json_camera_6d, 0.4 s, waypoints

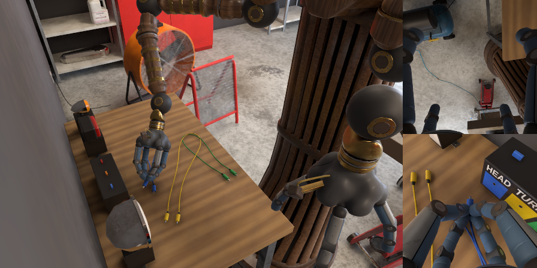R -203 160 1135, -17 98 -9, -54 -1 84, 6, tips 0 -13 177, 12 -1 176, 2 13 178, -12 -2 178. L 264 186 625, 2 77 64, -89 -27 36, 195, tips 0 110 179, 110 0 179, 0 -110 179, -110 0 179. Camera 898, -1 -77 -63
{"right": {"position": [-0.203, 0.160, 1.135], "rotation": [-0.821, -0.195, -0.537, -0.545, -0.014, 0.838], "gripper": 0.006, "thumb": [0.000, -0.013, 0.177], "index": [0.012, -0.001, 0.176], "middle": [0.002, 0.013, 0.178], "ring": [-0.012, -0.002, 0.178]}, "left": {"position": [0.264, 0.186, 0.625], "rotation": [-0.452, 0.574, -0.683, -0.892, -0.274, 0.360], "gripper": 0.195, "thumb": [0.000, 0.110, 0.179], "index": [0.110, 0.000, 0.179], "middle": [0.000, -0.110, 0.179], "ring": [-0.110, 0.000, 0.179]}}

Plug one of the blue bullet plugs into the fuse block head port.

{"right": {"position": [-0.192, 0.160, 1.133], "rotation": [-0.870, -0.361, -0.337, -0.319, -0.110, 0.941], "gripper": 0.000, "thumb": [0.000, -0.011, 0.176], "index": [0.008, 0.000, 0.174], "middle": [0.000, 0.006, 0.175], "ring": [-0.006, 0.000, 0.174]}, "left": {"position": [0.264, 0.186, 0.625], "rotation": [-0.452, 0.573, -0.683, -0.892, -0.275, 0.359], "gripper": 0.195, "thumb": [0.000, 0.110, 0.179], "index": [0.110, 0.000, 0.179], "middle": [0.000, -0.110, 0.179], "ring": [-0.110, 0.000, 0.179]}}
